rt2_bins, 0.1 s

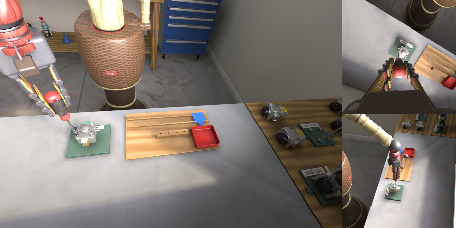R 634 -56 251, -2 1 -100, -57 82 2, 31. Camera 952 172 601, -61 17 -77, 12 98 13

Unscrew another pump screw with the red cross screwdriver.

0 128 128 128 128 128 174 213
